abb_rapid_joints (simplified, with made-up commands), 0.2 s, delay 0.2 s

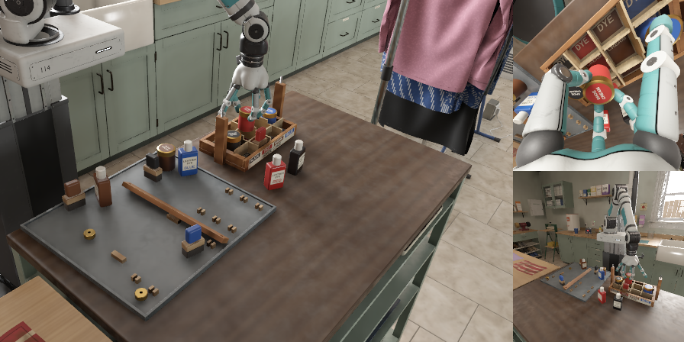R joints -37 42 95 0 43 37, 512 347 1001, -1 0 -100, 100 1 -1, 43, tips 0 -29 146, 99 -32 140, 17 24 147, -17 24 146, -93 -30 144. Torso joints 822. Base. Camera 1215 -725 1683, -43 70 -57, 82 57 9
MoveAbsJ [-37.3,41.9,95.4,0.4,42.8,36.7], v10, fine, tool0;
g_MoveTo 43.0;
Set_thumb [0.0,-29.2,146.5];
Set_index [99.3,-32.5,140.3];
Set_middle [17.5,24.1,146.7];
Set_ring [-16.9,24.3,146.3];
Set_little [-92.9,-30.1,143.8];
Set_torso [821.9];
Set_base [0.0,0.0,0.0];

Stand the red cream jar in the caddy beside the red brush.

MoveAbsJ [-37.4,42.9,95.4,0.1,41.6,37.0], v20, fine, tool0;
g_MoveTo 28.3;
Set_thumb [0.0,-16.0,141.1];
Set_index [100.1,-32.6,140.1];
Set_middle [10.6,12.9,141.3];
Set_ring [-10.9,14.9,141.5];
Set_little [-92.5,-29.5,144.0];
